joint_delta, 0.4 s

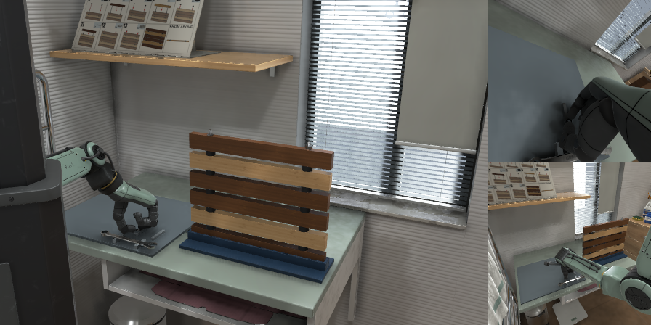R joints 29 -1 86 -31 -63 60, 441 -290 757, 0 0 -100, 19 -98 0, 0, tips 22 40 129, 25 67 131, 8 53 87, -13 49 78. Torso joints 751. Base. Camera -745 -151 1342, 89 -33 -31, -34 -94 1

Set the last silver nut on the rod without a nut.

R500500502500498499501t501505498i501495498m500500494r500500495 B500500500
